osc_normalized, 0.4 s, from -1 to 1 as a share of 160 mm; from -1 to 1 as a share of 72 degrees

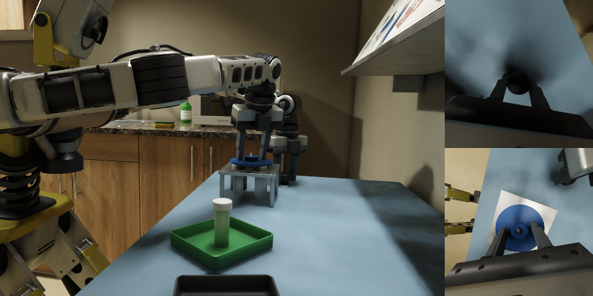R 475 91 930, -12 23 -97, 89 45 0, 50. L 566 244 842, 0 0 -100, 85 53 0, 42. Base. Camera 517 -711 1062, -14 98 -15, 99 14 2

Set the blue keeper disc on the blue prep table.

[0.000, 0.000, 0.003, 0.000, 0.000, 0.000, 0.19, 0.000, 0.000, 0.000, 0.000, 0.000, 0.000, 0.46, 0.000, 0.000, 0.000]
